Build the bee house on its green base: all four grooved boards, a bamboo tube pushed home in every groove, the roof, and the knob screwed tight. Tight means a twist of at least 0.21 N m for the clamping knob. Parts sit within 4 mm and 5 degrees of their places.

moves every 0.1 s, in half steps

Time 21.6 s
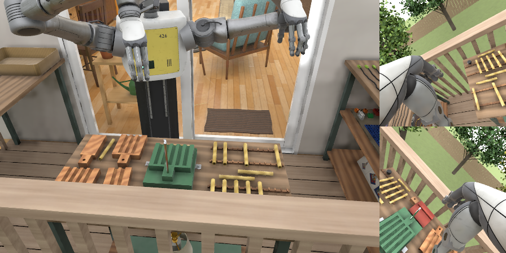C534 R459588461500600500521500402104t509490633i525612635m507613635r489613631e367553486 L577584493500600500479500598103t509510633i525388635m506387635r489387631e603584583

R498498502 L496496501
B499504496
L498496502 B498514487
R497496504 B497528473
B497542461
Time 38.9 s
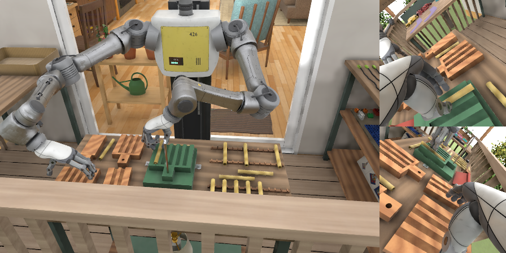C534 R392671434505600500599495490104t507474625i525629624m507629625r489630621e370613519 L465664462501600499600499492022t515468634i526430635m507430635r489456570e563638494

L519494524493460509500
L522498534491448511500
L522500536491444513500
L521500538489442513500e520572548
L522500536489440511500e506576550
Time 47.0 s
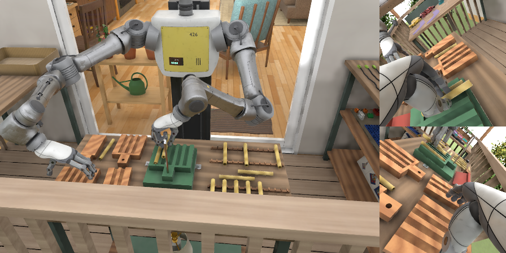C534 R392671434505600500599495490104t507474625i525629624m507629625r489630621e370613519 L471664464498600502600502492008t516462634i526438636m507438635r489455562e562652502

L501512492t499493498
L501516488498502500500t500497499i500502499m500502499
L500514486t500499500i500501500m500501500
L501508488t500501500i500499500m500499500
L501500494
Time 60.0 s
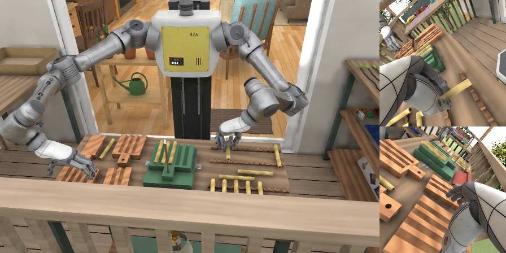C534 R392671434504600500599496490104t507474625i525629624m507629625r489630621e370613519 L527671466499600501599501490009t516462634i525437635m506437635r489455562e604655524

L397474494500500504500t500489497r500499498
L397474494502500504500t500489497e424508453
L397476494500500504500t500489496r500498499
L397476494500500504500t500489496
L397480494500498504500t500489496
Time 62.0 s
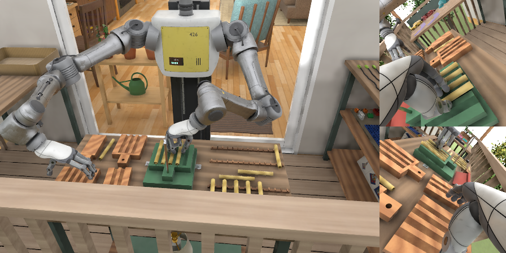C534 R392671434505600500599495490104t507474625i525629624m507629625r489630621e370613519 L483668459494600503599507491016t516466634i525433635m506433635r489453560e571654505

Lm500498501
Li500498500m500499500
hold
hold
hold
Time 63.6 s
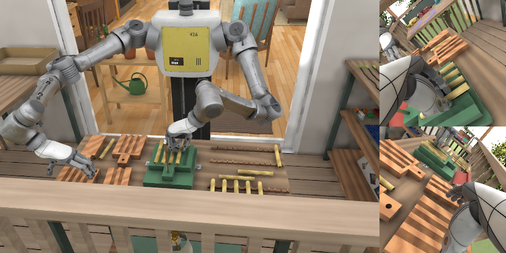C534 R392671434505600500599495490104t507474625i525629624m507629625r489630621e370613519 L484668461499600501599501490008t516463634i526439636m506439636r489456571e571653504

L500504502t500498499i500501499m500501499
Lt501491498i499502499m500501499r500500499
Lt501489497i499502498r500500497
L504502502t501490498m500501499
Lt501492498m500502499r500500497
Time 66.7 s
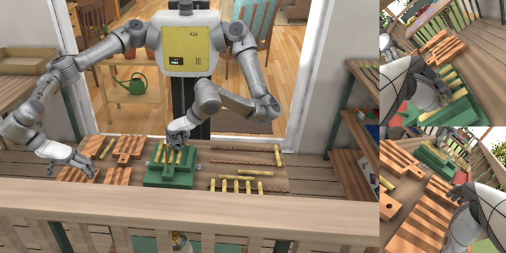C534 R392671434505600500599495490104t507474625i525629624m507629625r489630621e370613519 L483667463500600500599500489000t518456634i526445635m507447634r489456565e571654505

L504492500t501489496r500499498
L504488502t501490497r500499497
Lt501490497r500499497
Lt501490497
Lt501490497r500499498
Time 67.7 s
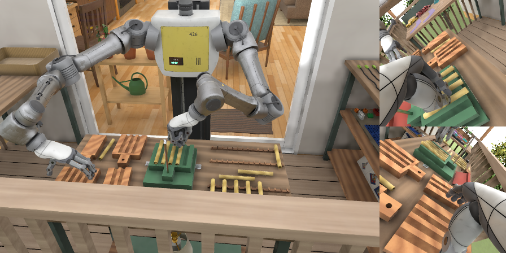C534 R392671434505600500599495490104t507474625i525629624m507629625r489630621e370613519 L487663463500600500599500490000t518455634i526442636m506444634r489456567e572652504

L593506503t498511501i501490500m501488501r500501506
L607508503t498512500i500489500m500488501
L611510503e571510542
L609510503m500496500
L607510503
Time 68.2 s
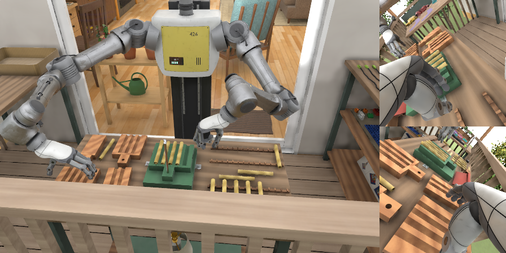C534 R392671434505600500599495490104t507474625i525629624m507629625r489630621e370613519 L514666464500600500599500490022t515468634i526431635m507430635r489456571e591653513

L609510503i500499500
L609510503
L609510503
L609510503e552496544
L609510503
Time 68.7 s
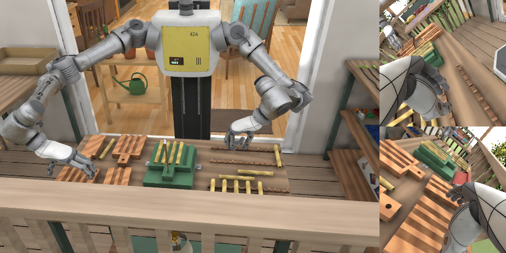C534 R392671434505600500599495490104t507474625i525629624m507629625r489630621e370613519 L542670464499600500599501490022t515469634i526430635m507430635r489456571e608651525

L609510503
L607510503
L607510503
L607510503
L591508503
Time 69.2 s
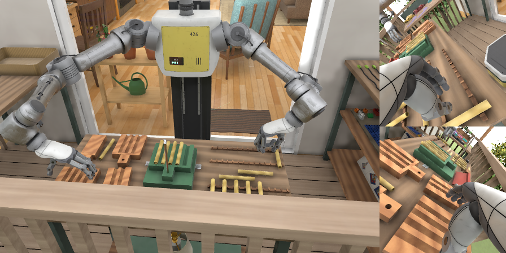C534 R392671434504600500599496490104t507474625i525629624m507629625r489630621e370613519 L570673465499600500599501490022t515469634i526430635m507430635r489456571e620647536

L569504504
L538500501
L514498502
hold
L498496502
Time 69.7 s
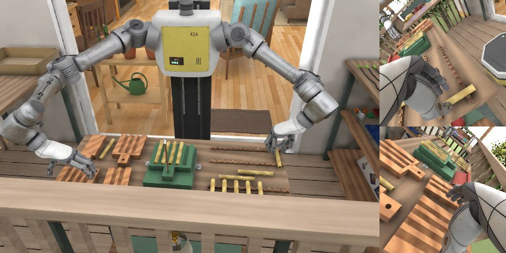C534 R392671434504600500599496490104t507474625i525629624m507629625r489630621e370613519 L577674465500600500599500490022t515469634i526430635m507430635r489456571e623645539

hold
hold
hold
L496496502
hold
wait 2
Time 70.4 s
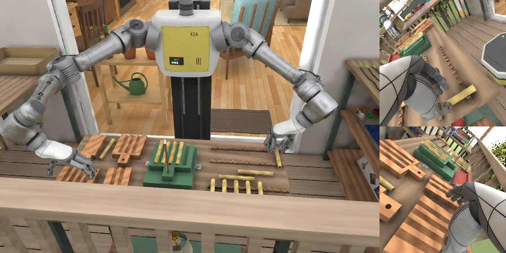C534 R392671434504600500599496490104t507474625i525629624m507629625r489630621e370613519 L577674465500600500599500490022t515469634i526430635m507430635r489456571e623645539

L500510502
L500522502498502500500t500499500i500502500m500502500
L500528502t501496500i500505500m500505500
L500524502i500505500
L498516502t501496500i500505500m500505500
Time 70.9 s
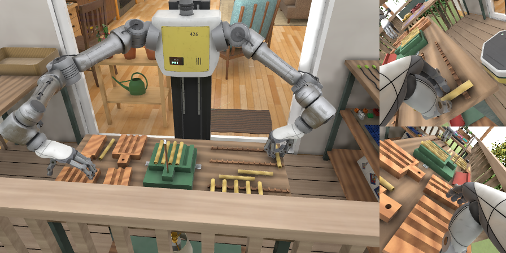C534 R392671434504600500599496490104t507474625i525629624m507629625r489630621e370613519 L577680465500600500599500489014t516465634i526434635m507434635r489456571e622648540

Lt501497500i500505500m500505500
L500498502t500497500i500505500m500505500
Lt500501500i500506500m500505500
Lt500497499i499502499m500501499
L500498502t501491497i499502498m500502498r500500498
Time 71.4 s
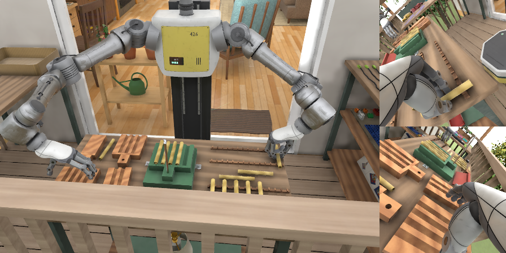C534 R392671434504600500599496490104t507474625i525629624m507629625r489630621e370613519 L577680465500600499599500489011t516466634i526439636m507438636r489456571e622648540

Lt502486496i499503498m499503498r500500497
Lt501488497m499504498r500500497
R498506504 L498488502t501490497i499505498m499505498r500500497
R496526502 L498472502t501491497i499506498r500500497
R496540500 L480464502t500490497r500500497
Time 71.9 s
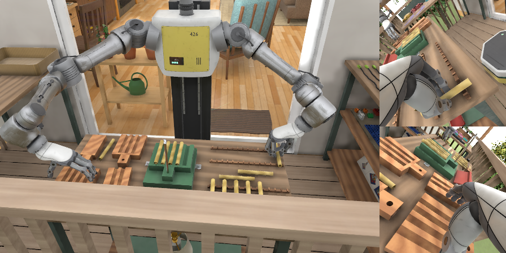C534 R392675434505600500599495490104t507474625i525629624m507629625r489630621e371614519 L577677465500600499599500489009t516463634i526438635m506438635r489456566e622647540

R498540500 L444470501500500502500t500490497r500500497
R500534502 L409480499t500490497r500499497e464522466
R498532504 L391482499502498504500t500490497r500499497e453528459
R500524504t500503501i500496503m500497503r500495503 L387480499t500490497
R500512504t500501500i500494504m500493505r500492505 L387480499t500490497r500499498
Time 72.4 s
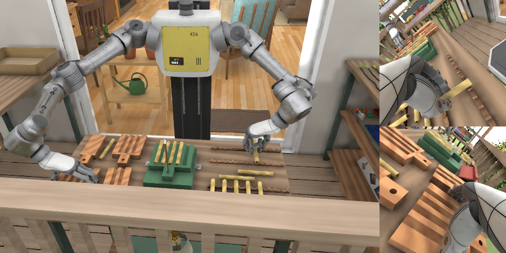C534 R392683433505600500599495490104t507474626i525630624m507629626r489629622e373619517 L552673464499600501599501490009t516463634i526438635m506438635r489455562e615650532

Rt500507503i500494502m500498500r500496502 L387480497500500504500t500490497
Rt499521507i499487504m500495499r500496502 L387480497t500490497r500499499
Rt499537509i499479506m500491500r500493502 L387480497500500504500t500490497r500499499
Rt499542509i499478507m500489502 L385480498500498504500t500490497
Rt499541509i499477508m500488503 L385480500t500490497e429518458
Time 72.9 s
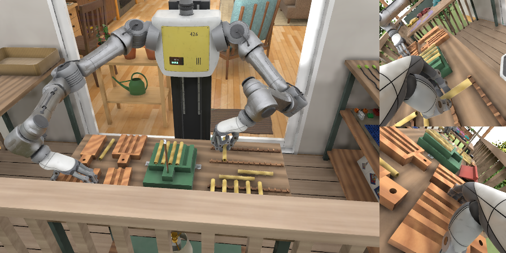C534 R392683433504600500599496490104t507477626i525628624m507628625r489628623e374619517 L523669463496600502599504490009t516463634i526438635m506438635r489454560e600653519

Rt499540508 L387482499500500504500t500490497
Rt499540508 L389482499500500504500t500490497
R500502504500502500500t499540508 L389480497498498504500t500490497
Rt499539508 L399484498498498504500t500490497
Rt498539508i499476508 L421490497t500490497
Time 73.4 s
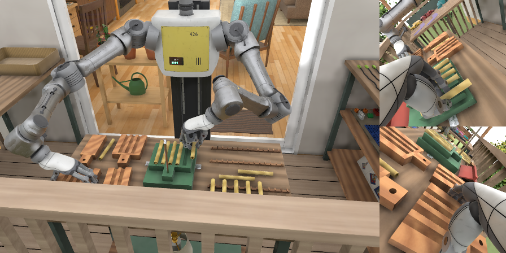C534 R392683433505600499599495489104t507478627i525628625m507627625r489628623e373619518 L495665462494600503599506491009t516463634i526438635m506438635r489454560e581654509

Rt498539508 L450502490t500495499i499503499m500503499
Rt498539508 L478514482t500501500i500501500m500501500
Rt498539508r501494502 L494516483500500502500i500499500m500499500
Rt498539508 L501508490
Rt498539508 Lt500500499i500498500m500498500
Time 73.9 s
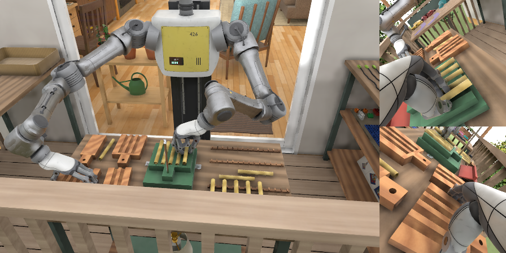C534 R392683433505600499599495489104t507478627i525628625m507627625r489628622e373619518 L490668459493600503599507491012t516465634i526437635m506437636r489454560e575654506

Rt498539508r500494502 L502496500t500501500i500498500
Rt498539508 Lt500502500i500498500m500498500
Rt498539508 Li500497500m500497500r500501502
Rt498539508 Li500497500m500497500r500501505
Rt498538508 Lt500500501r500501506
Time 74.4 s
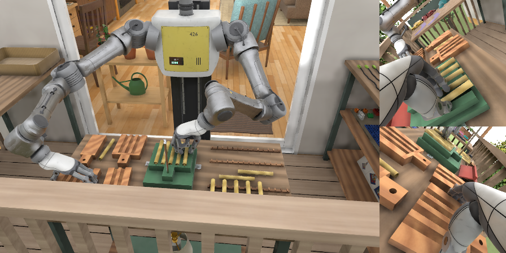C534 R392683433505600500599495489104t507478627i525628625m507628625r489628622e373619518 L490668458493600503599507491018t516467634i526433635m506433636r489455563e575654506

Rt498538508 Lr500501506
Rt498538508 L502498502r500501505
Rt498538508 Lr500501505
Rt497538508
Rt497538508
Rt497538508
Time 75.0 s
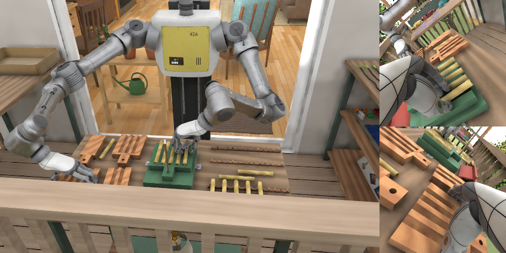C534 R392683433505600500599495489104t507478627i525628625m507628625r489628622e373619518 L490668458493600503599507491018t516467635i526432635m506432636r489456571e576654506

Rt497538508
Rt497538508
Rt497538508
Rt497538508
Rt497538508
Rt497538508m500487503 Lt501497500i500501500m500502500
Rt497538508 L501494508t501494500i500505500m500505500
Rt497538508 L502492516t501494500m500506500
Rt497538508 L502496514497502494500t501494500i500505500m501506500
Rt497538508 L499502508494502487500t501494500i500505500m500506500
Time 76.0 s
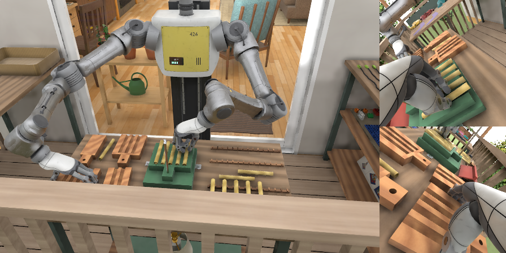C534 R392683433505600500599495489104t507478627i525628625m507628625r489628622e373619518 L490667460496600501599504490006t517461635i526438636m507439636r489456571e576654507

Rt497538508 L498506502495502489500t500499500i500505500m500506500
Rt497538508 L498506502i500506500m500501499
Rt497538508 L500506502t501493497i499501499m500502498
Rt497538508i499475508 Lt502487496i499502498m500503498r500500498
Rt497538508 Lt502487497r500500497
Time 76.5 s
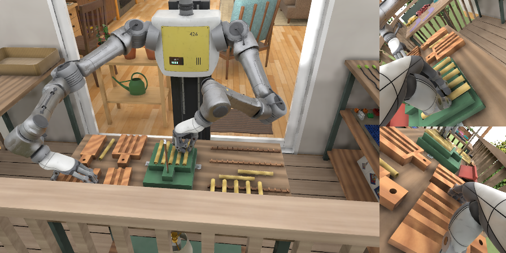C534 R392683433505600500599495489104t507478627i525628625m507627625r489628622e373619517 L490668460500600499599500490001t517459634i526441635m507441635r489456570e575653506

Rt497538508 Lt501490498r500500497
R500498504t497538508 Lt500494499r500500498
R507476505t497538508 L500492502t500498499i499500500m500502499r500500501
R517450508t497537508 L502480500t500500499i500500501m500501500r500500502
R544428515t497538508 L507472491i500499500m500499500
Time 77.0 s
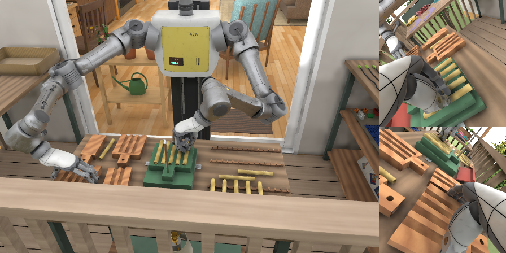C534 R394678434504600500599496489104t507478626i526627625m507627625r489628622e371618519 L490666460500600500599500489000t517457634i525441635m507442635r489456569e575652505

R571420524t497538508e474474515 L514472480500500500500t499504500i501497500m500496500
R588422528t497538508r500495502e479472513 L527480456t499507500i500493500m500493500r500500501
R592424527t497538508e489476505 L538492433t498510501i500490501m500491500
R592426525t497538508e494476503 L545502418t499509500i500491500m500491500
R590426526t497538508e501474494 L546510416i500495500r500500501
